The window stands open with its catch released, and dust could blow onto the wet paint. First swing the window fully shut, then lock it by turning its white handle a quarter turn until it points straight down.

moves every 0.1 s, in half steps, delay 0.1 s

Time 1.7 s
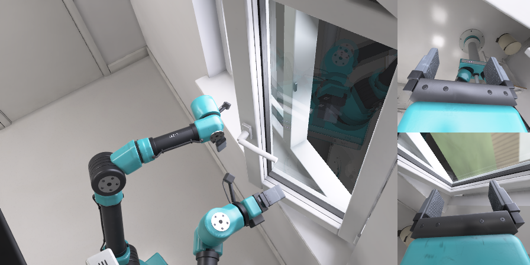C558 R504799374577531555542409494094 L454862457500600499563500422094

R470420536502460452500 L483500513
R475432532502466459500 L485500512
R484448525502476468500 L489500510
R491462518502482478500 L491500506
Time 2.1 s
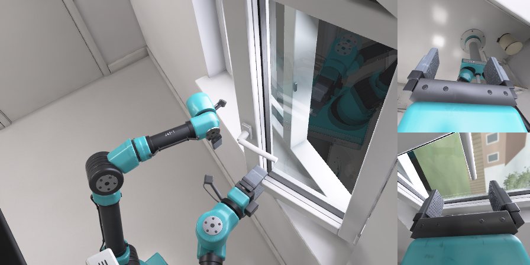C558 R497783381566506575509400500094 L451862460500600499563500422094

R494478513501488487500
R498488506502494494500
L500500500
hold
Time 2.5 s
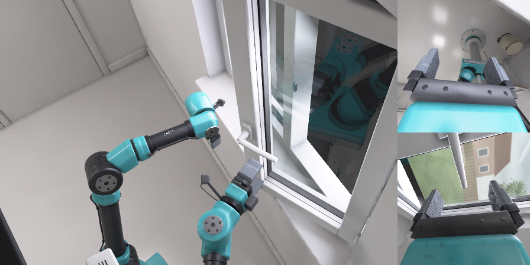C558 R496778383560500580500400500094 L450862461500600499563500422094

R502500501500500500500
hold
R500500500500500500460
R504500509500500500460
R512500526500500500460
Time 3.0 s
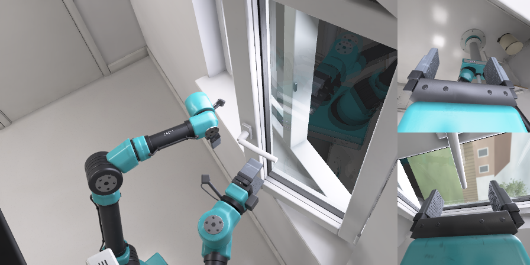C558 R496778383560500580500400500087 L450862460500600499563500422094

R521502542500500500460
R528502553500500500461
R529502554
R530500550
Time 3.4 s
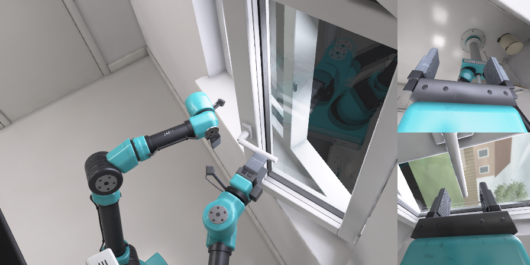C558 R500778391560500580500400500055 L450862460500600499563500422094

R523500534
R515500524
R507500512
R502500504
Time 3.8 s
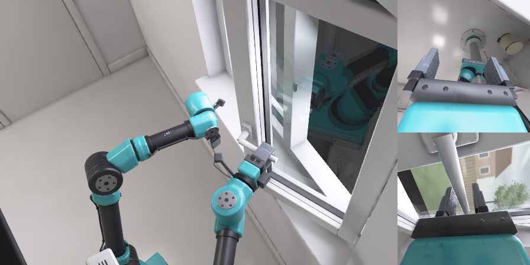C558 R505779399560500580500400500034 L450862460500600499563500422094

hold
hold
R500500500500500500466
R500500500
hold
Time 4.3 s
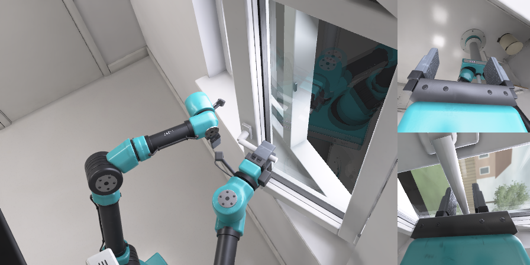C558 R505779400560500580500400500034 L450862461500600499563500422094

hold
hold
hold
hold
R506496506500504500500
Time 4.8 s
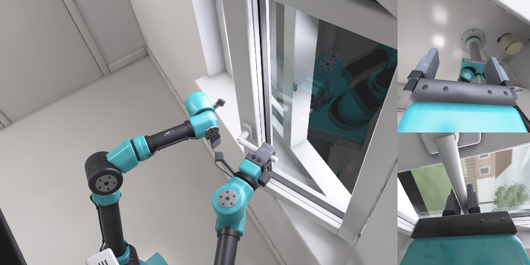C558 R505779400560500580500400500016 L450862461500600499563500422094

R514496519500508500500
R525496535500516500500
R538496548500522500500
R544496554500526500500 L499500502
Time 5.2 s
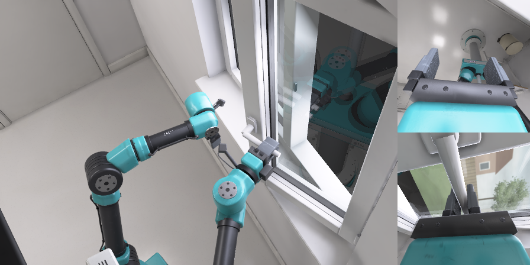C558 R509779405567500574500400500016 L450862461500600499563500422094

R549496553502526501500
R546496546502524501500
R543496541500520500500
R538496534501516498500
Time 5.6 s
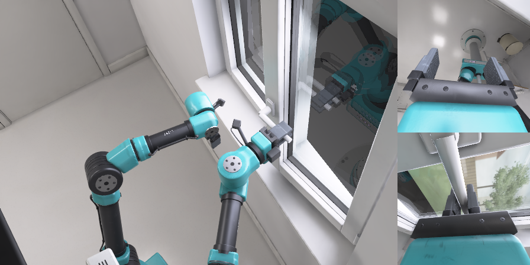C558 R520779416581501559500400501016 L450862461500600499563500422094

R531496527501514498500
R523496519500510500500
R515496514500506500500 L500500500
R510496511500504500500
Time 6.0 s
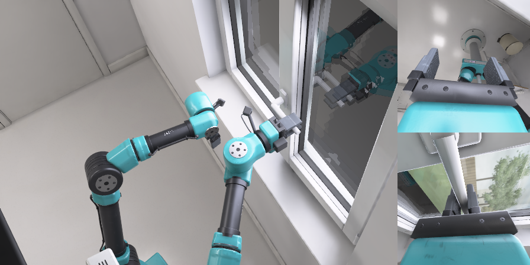C558 R527779421587500549500400501016 L450862461500600499563500422094

R506496509
R503496507501500498500
R503496507501500498500
R503496507
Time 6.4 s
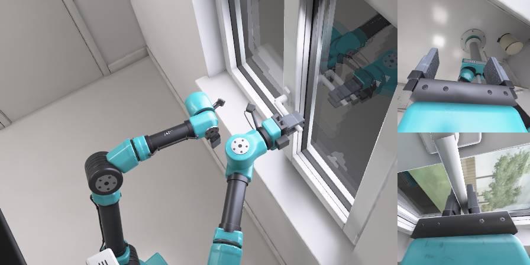C558 R529779422588500547500400501016 L450862461500600499563500422094

R503496507
R503496507
R504496509
R504496509502498501500
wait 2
R505498508503498502500
R507508507513498506500
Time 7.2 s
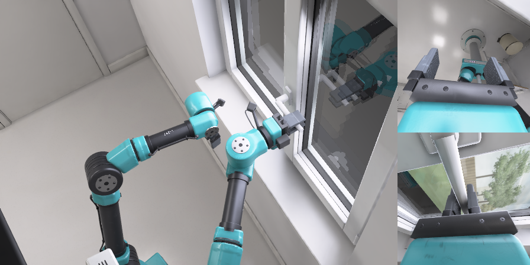C558 R529779422589500546500400500016 L450862461500600499563500422094

R507520507525498513500
R508534510538498522500
R509540513543498525500
R508542517544498528500
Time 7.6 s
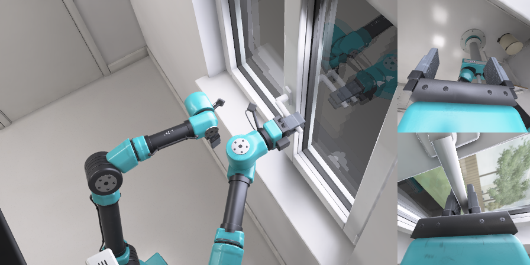C558 R529782423589499547506401486017 L449862461500600499563500422094

R507544519544498528500
R506542520542498527500
R506542525543498525500
R503542528543498525500
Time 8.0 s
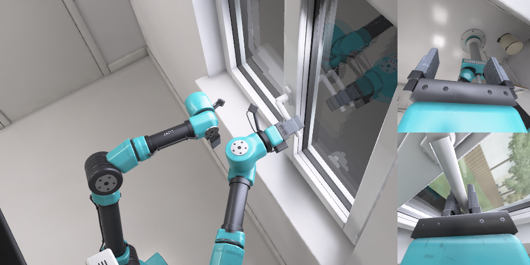C558 R528787424589499546519410461018 L450862461500600499563500422094

R502540530542498527500
R500540533542498527500
R497538534542498527500
R497536538543498525500
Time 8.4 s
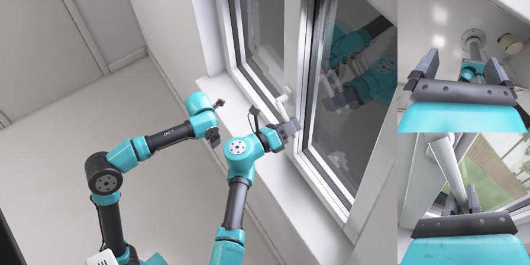C558 R527793427589499546531428438018 L450862460500600499563500422094

R496532540543496525500
R496530540542496524500 L502502501
R493526541542496524500
R491524544543498525500
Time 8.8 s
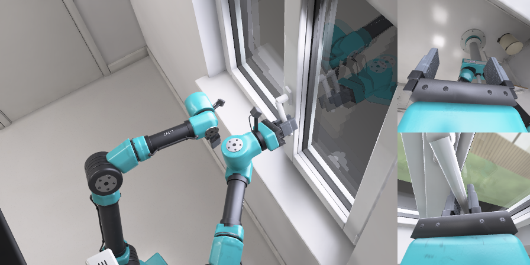C558 R525797431589499546540451423018 L450862460500600499563500422094

R491522544543498525500
R492516542542498524500
R492514542542498524500
R491510544544496523500
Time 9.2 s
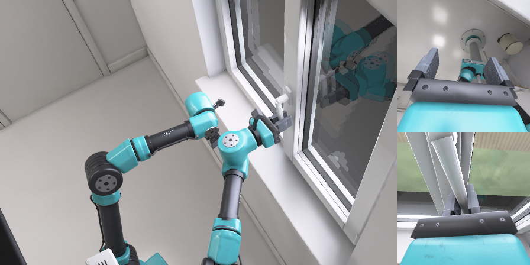C558 R522799437589500546545478413017 L450862460500600499563500422094

R491508544543496522500
R494506536533498519500
R498504529525498513500 L499500502
hold
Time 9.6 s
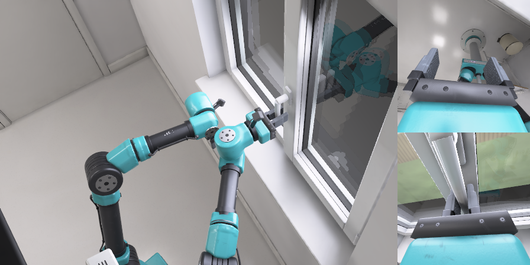C558 R520800441589500546546502411017 L450862460500600499563500422094

hold
R501504524511496505540 L501502503
R497506519503496502540
R495506516498498499540
